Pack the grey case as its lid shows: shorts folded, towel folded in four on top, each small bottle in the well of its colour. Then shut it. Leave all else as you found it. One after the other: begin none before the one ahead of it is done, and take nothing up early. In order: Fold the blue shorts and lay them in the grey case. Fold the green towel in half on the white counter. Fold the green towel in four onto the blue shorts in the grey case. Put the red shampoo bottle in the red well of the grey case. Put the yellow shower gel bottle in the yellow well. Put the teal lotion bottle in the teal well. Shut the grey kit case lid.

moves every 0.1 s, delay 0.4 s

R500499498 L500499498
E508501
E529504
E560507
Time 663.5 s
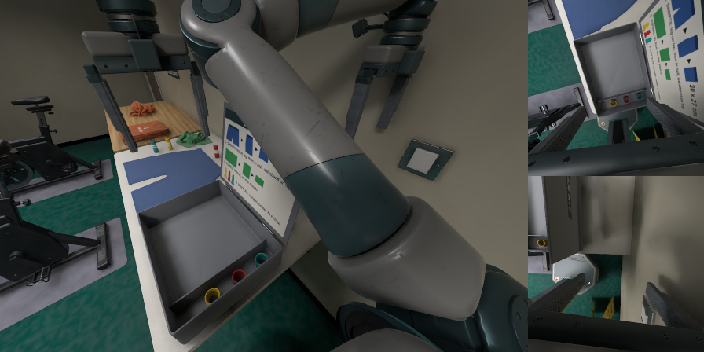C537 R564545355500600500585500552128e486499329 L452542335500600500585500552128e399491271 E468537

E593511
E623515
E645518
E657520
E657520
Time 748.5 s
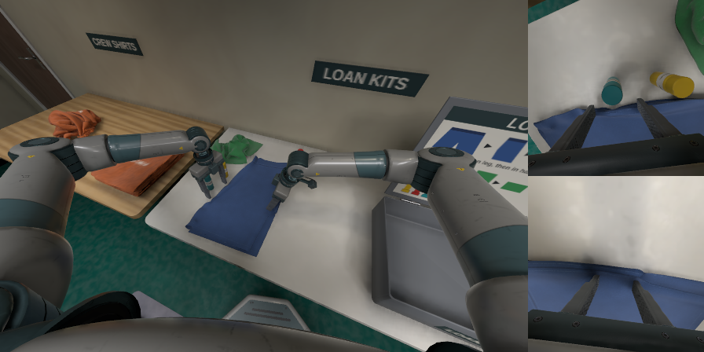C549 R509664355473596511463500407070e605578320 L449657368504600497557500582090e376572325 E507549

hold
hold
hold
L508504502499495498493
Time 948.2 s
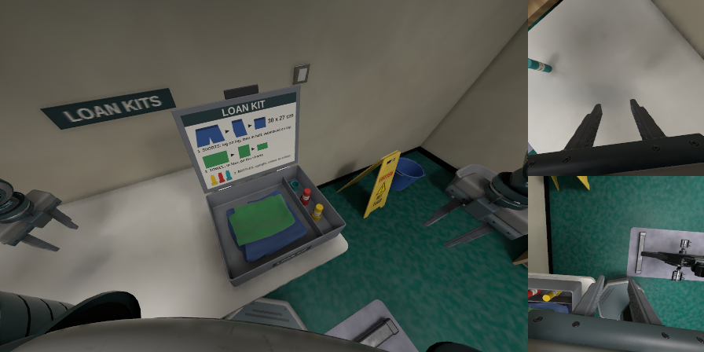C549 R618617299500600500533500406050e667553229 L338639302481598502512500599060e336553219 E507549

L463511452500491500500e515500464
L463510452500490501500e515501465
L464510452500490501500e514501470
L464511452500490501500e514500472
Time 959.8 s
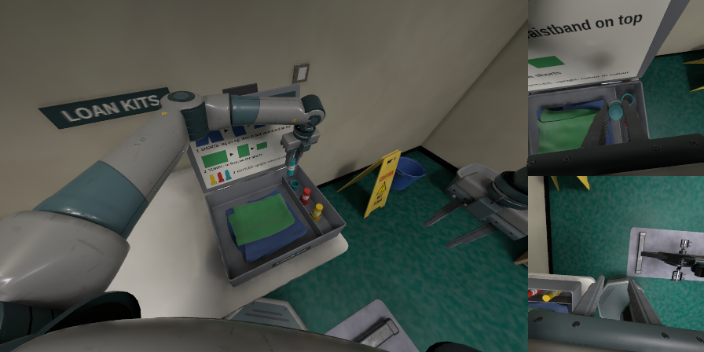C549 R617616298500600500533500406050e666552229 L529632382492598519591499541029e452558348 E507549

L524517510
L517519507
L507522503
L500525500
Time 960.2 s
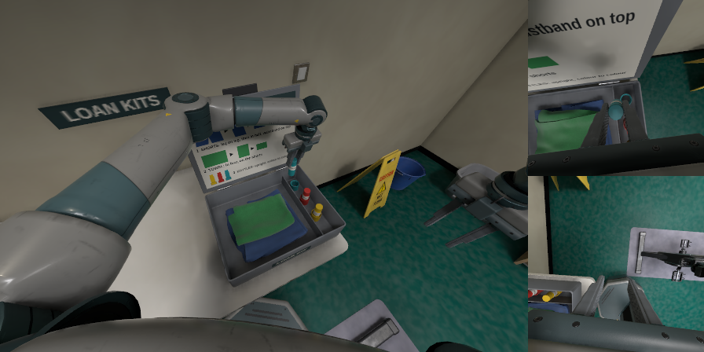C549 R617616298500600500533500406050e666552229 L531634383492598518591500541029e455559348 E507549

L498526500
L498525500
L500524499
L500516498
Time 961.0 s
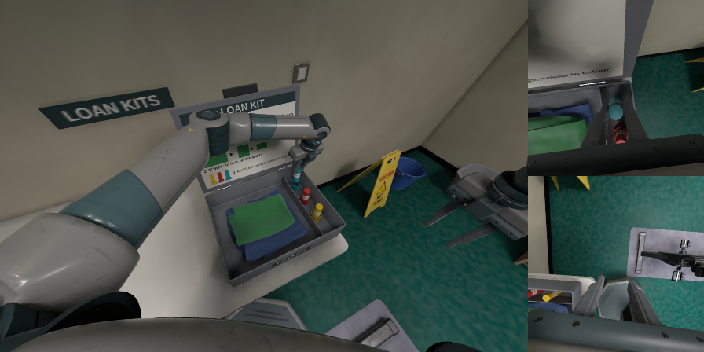C549 R617616298500600500533500406050e666552228 L538651386492598518591500542029e464569345 E507549

hold
hold
hold
L498498498
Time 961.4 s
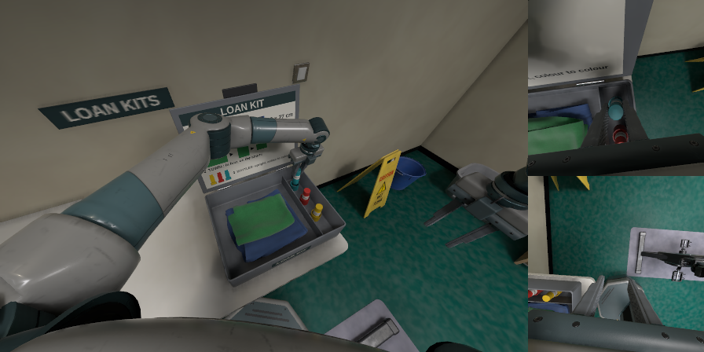C549 R617616298500600500533500406050e666552229 L538653386492598518591500541029e464570345 E507549

hold
hold
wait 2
L499502499
L499505498
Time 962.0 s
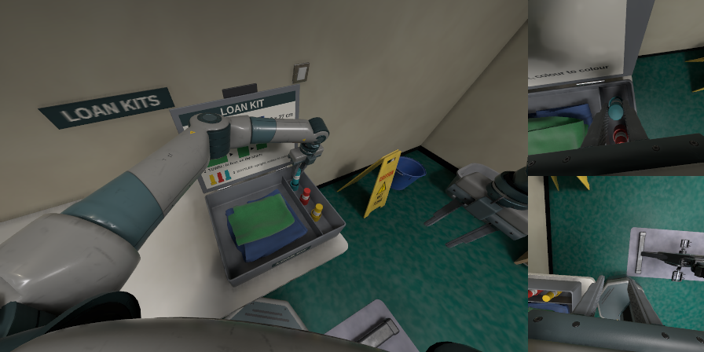C549 R617616298500600500533500406050e666552229 L537653386492598518591500541029e464570345 E507549

L499508498
L499508498
L499508499
L499508498
L499509498
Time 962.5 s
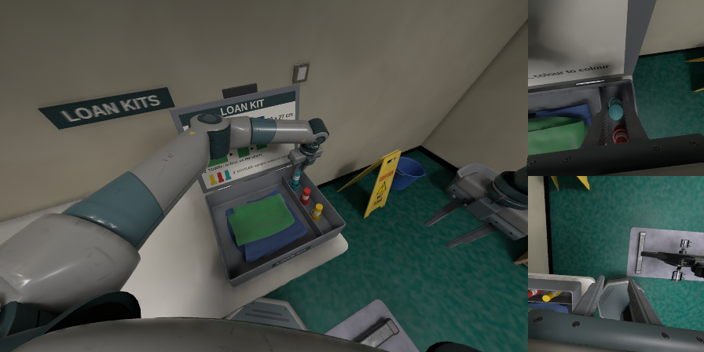C549 R617616298500600500533500406050e666552229 L537654386492598518591500541029e464571345 E507549

L499509498
L499510499
L499510499
L499510499
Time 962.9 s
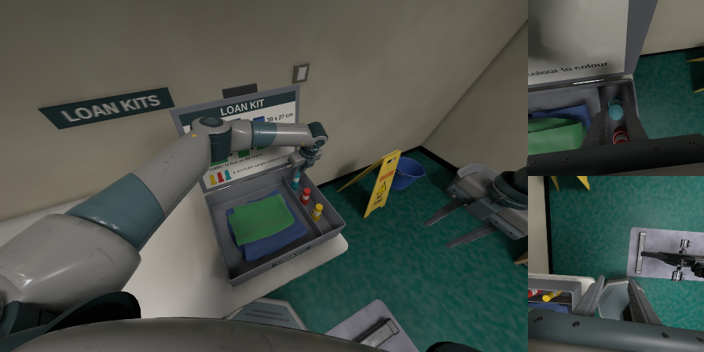C549 R617616298500600500533500406050e666552229 L537657386492598518591500541029e465573344 E507549

L499508499
L498505499
hold
hold
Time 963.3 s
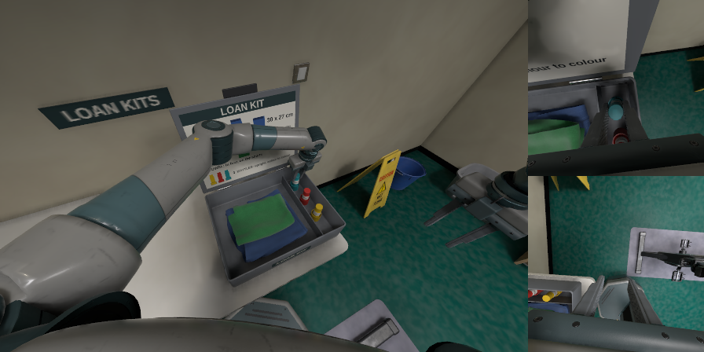C549 R617616298500600500533500406050e666552229 L538661386492598518591500542029e465575344 E507549

L499499499
hold
L499499499500500500510
L499499499500500500507
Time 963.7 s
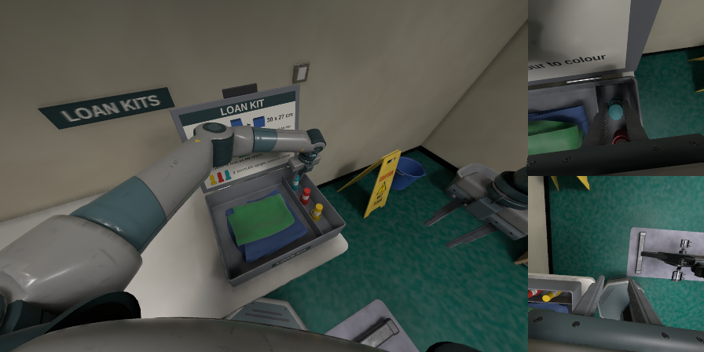C549 R617616298500600500533500406050e666552229 L538663386492598518591500541029e465576343 E507549

hold
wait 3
L499497499
L498490499
L498481499
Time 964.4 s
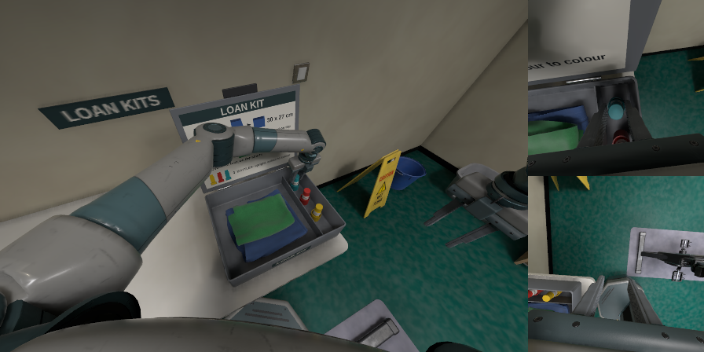C549 R617616298500600500533500406050e666552229 L538663386492598518591500541036e466576343 E507549

L498474499
L498472499500500500507
L498471497
L496471494500500500507
L495469493
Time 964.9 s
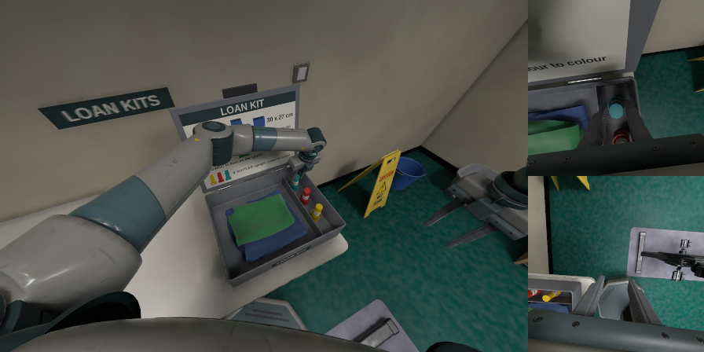C549 R617616298500600500533500406050e666552229 L537660386492598518591500541036e464573344 E507549

L494472493
L495479495
hold
hold
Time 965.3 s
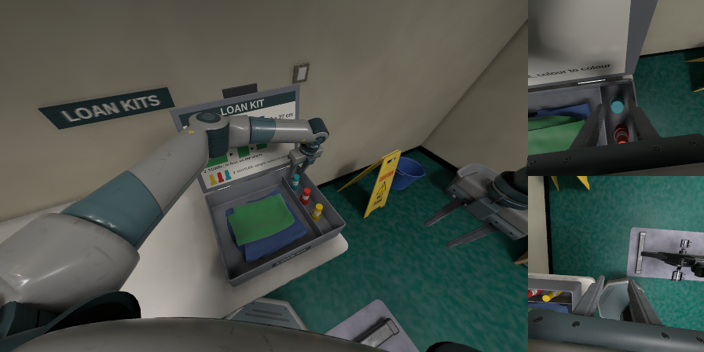C549 R617616298500600500533500406050e666552229 L537650385492598519591500541050e462567346 E507549

hold
L491491484500497500500
L482483468500495500500
L474477455501492501500
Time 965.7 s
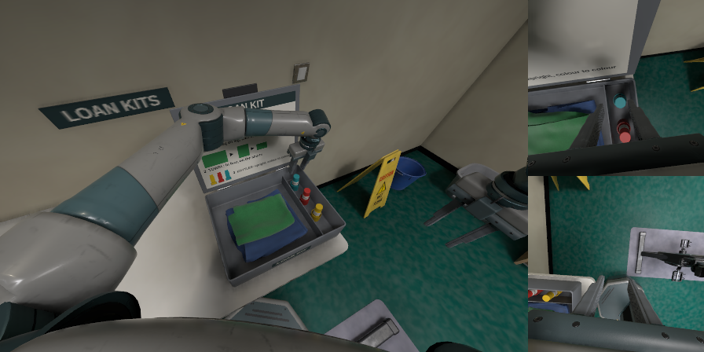C549 R617616298500600500533500406050e666552229 L536644384492598519591500541050e460564347 E507549

L471476452501492501500
L471476452501491501500
L472475452500491501500
L472476452500491501500
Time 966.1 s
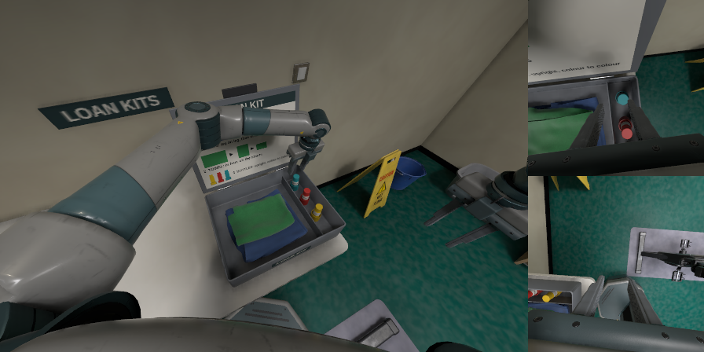C549 R617616298500600500533500406050e666552228 L532641377491598519589500545050e454562348 E507549

L472476451500492501500e481493501
L471476452500492501500
L472476451500491501500
Re499500502 L471476452500491502500e491473500
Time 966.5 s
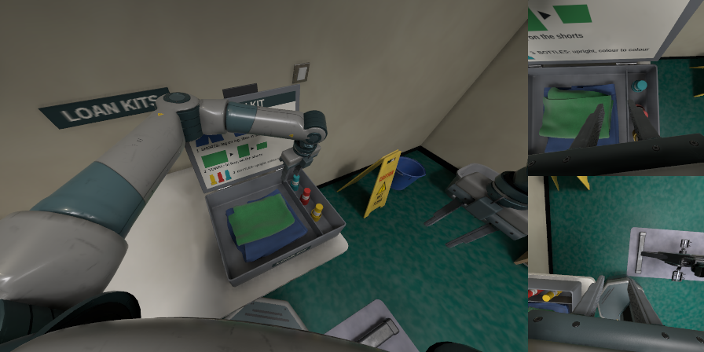C549 R617616298500600500533500406050e666552229 L523633362489597519584499554050e445557349 E507549

L473478454500492502500e494470500
L480484467500494502500e496473500
L489492481e499491500
Le501497500
